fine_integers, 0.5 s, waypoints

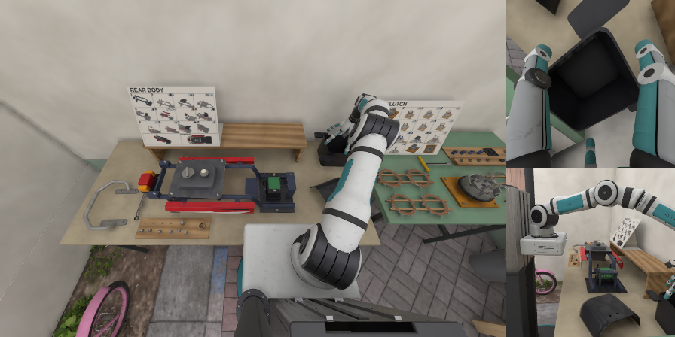R 696 -335 162, 0 1 -100, 100 -2 0, 158, tips 0 -95 145, 97 -31 141, 57 79 143, -57 78 143, -99 -32 139. Base. Head 0 57. Camera 13 185 906, 54 0 -84, 0 -100 0
69592,-33459,16154,-22442,-21906,-32,15810,0,-9530,14465,9677,-3098,14067,5740,7920,14302,-5682,7796,14349,-9864,-3182,13919,0,0,0,13,9957

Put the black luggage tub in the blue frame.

69541,-33475,12962,-22440,-21903,-32,15810,0,-9520,14470,9671,-3084,14076,5725,7918,14310,-5713,7820,14331,-9853,-3186,13928,2,10,0,8,9959
